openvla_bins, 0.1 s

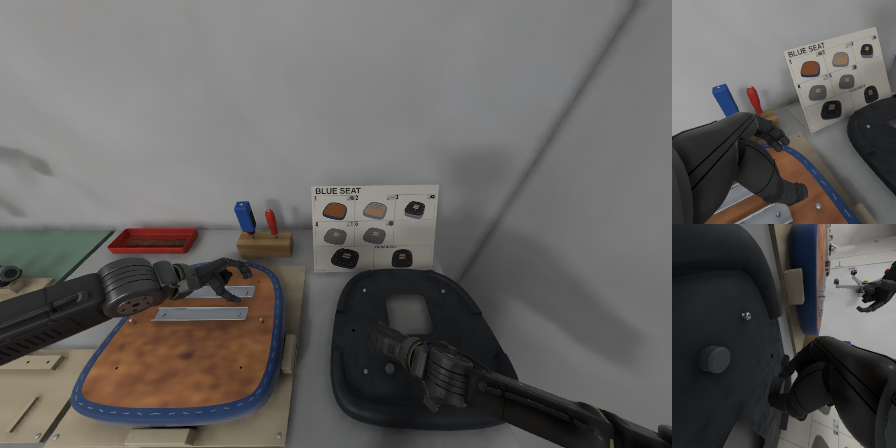R 116 284 574, 10 11 99, -99 -10 11, 8, tips 13 26 104, 13 55 105, 6 38 53, -8 36 47, -18 35 42. L -217 143 514, 50 66 56, -5 67 -74, 50, tips 13 -8 105, 20 -71 106, 5 -70 105, -9 -34 56, -18 -33 50. Base. Head 0 42. Camera 1442, 0 -74 -67

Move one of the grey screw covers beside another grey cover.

128 132 132 128 128 128 0 128 128 128 128 128 128 128 128 128 128 128 128 128 128 128 128 128 128 128 128 128 159 128 128 128 128 128 128 128 128 128 128 128 128 128 128 128 128 128 128 128 128
